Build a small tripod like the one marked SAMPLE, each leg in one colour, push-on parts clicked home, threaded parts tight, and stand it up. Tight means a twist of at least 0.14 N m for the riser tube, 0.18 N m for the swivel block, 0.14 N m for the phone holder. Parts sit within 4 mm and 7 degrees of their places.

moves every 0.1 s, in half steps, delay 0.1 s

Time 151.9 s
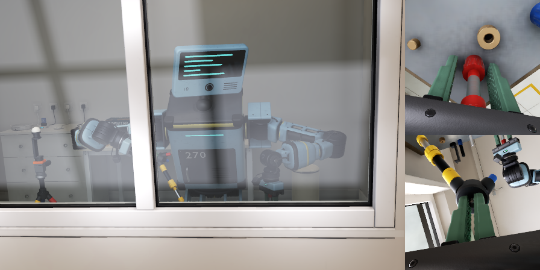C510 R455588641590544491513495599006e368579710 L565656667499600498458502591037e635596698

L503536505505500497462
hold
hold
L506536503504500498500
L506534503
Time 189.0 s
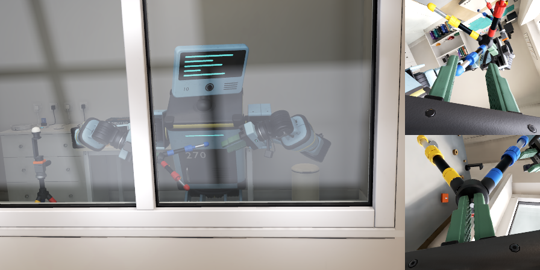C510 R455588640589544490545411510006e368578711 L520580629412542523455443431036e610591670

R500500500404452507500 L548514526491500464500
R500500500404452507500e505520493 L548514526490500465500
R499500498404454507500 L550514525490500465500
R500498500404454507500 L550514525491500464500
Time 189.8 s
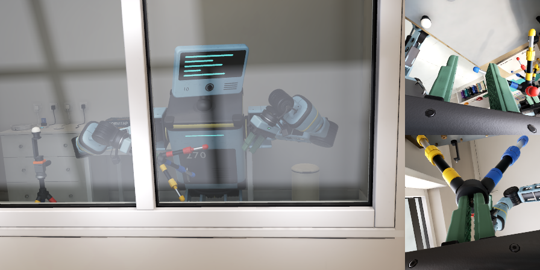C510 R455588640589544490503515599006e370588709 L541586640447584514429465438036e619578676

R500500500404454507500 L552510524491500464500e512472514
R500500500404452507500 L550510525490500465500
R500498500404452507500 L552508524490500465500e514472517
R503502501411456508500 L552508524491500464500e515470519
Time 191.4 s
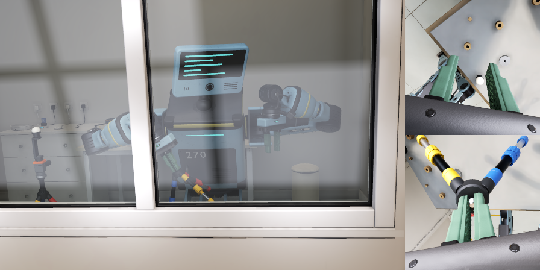C510 R472603645545589495413545521006e388580688 L564591651500600500420500440036e626566684

R531524510503500535500
R531524510503500535500
R531522510503500535500
R529524511502500533500
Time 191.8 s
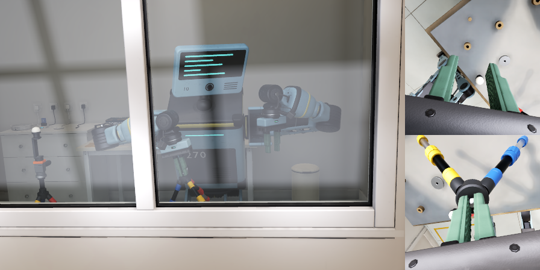C510 R479609647520598498404520522006e401574680 L564590651500600500420500440036e626566684

R521534509502500524500
R512540505501500513500
R505534502501500506500
R503524501
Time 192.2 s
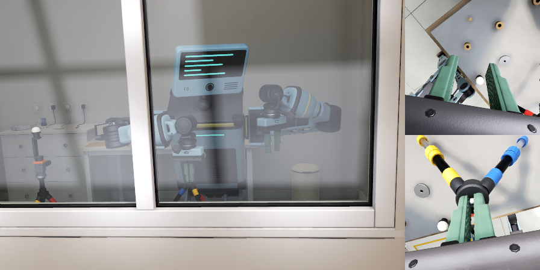C510 R484616649501600499403501522006e412573675 L564590651500600500420500440036e626566684

hold
hold
hold
R500504500500500500520
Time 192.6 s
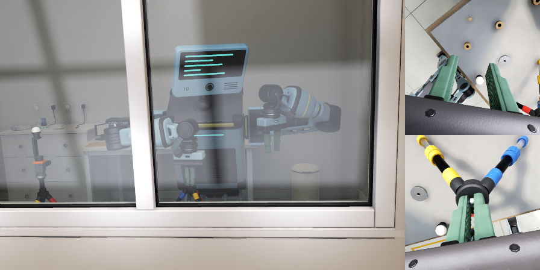C510 R484619649500600500402500522006e413574675 L564590651500600500420500440036e626566684

hold
hold
hold
R496500500
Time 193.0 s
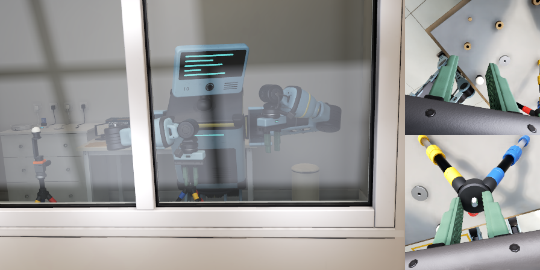C510 R484619649500600499402501522026e413574675 L564590651500600500420500440036e626566684

R492482498
R486462492498500501500
R461472476494502501500
R435498460490504503520
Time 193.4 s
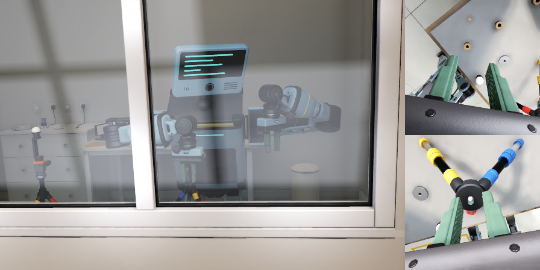C510 R482614648500600498402500522026e412572675 L564590651500600500420500440036e626566684

R414516451489506504500e446498523
R409522447487506505500e442502527
R408524445484506504500
R408526448485506506500
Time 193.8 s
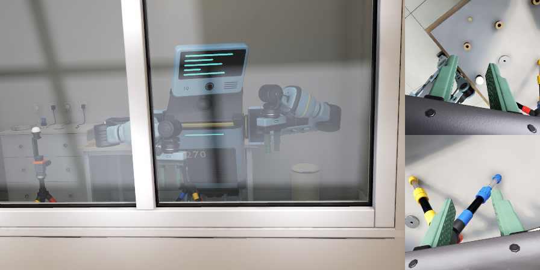C510 R464617637497599489404500526046e401572680 L564590651500600500420500440036e626565685

R408524448487506505500
R407524446487506505500
R408524445486506503500
R409524447486506503500
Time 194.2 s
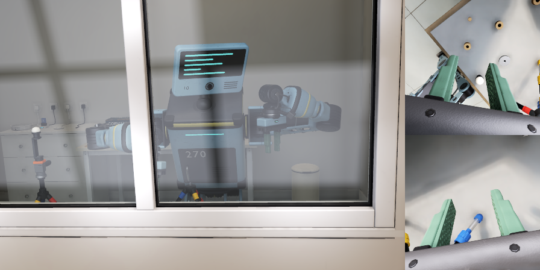C510 R444622626492598480405499531046e391575686 L564590651500600500420500440036e626565685

R408524448485506506500
R407524446485506506500
R407522446487506505500
R410524449487506505500
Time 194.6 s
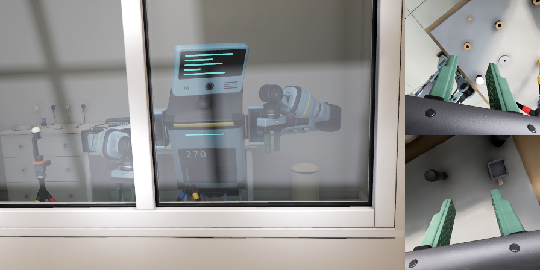C510 R423628615488595470406499535046e384579691 L564590651500600500420500440036e626565685

R418532454486506503500
R430538461489504504500
R460526477
R489508492498502501500
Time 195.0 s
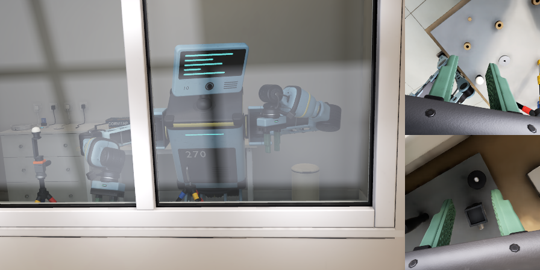C510 R407634606484592463408499538046e381582694 L564590651500600500420500440036e626565685

hold
hold
R491512491
R484526484
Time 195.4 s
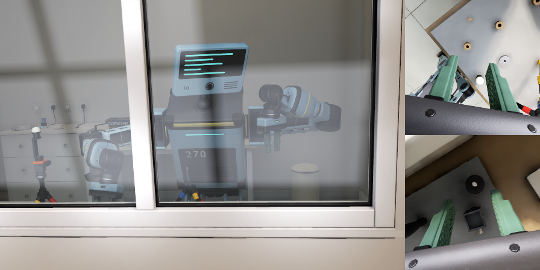C510 R406635605484591463408500539046e381583694 L564590651500600500420500440036e626565685

R487536480
R490538482497500499500
R493534488
R497526490
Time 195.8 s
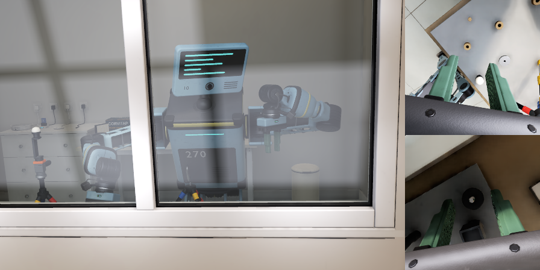C510 R403642602484591462408500539046e383586693 L564590651500600500420500440036e626565685

R499514494
hold
hold
R500498500500500500460
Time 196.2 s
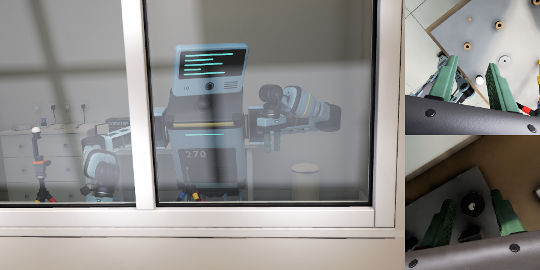C510 R403645600484591462408500539046e384588692 L564590651500600500420500440036e626565685

R500500500500500500460
R500500500500500500460
hold
R500494500
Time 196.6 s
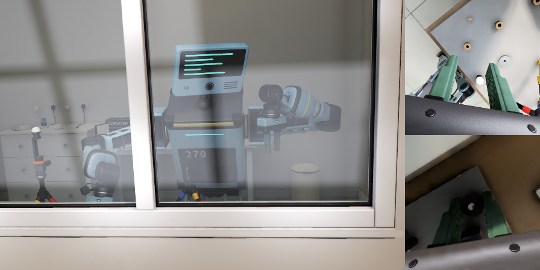C510 R403645600484591462408500539026e384588692 L564590651500600500420500440036e626565685

R503468501502498499500
R513438502500494500500
R543436513500490500500
R576448522500488500500
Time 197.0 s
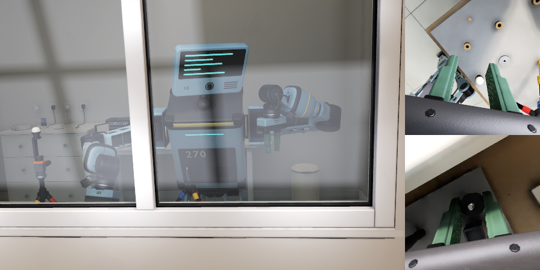C510 R405636601485591462407500536026e383585692 L564590651500600500420500440036e626565685

R594456526503486501500
R598458528503486501500
R599460530502488499500
R599460530500488500500
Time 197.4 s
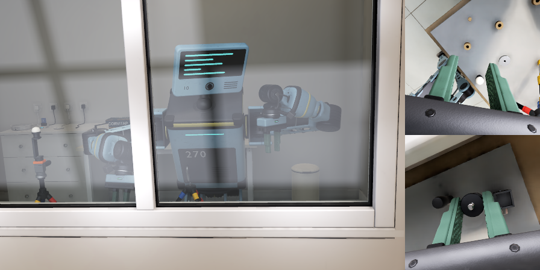C510 R425627607489592461404500527026e386581690 L564590651500600500420500440036e626565685

R598460528500486500500
R599460530502486499500
R594460538502486499500e531472481
R588458543500486500500
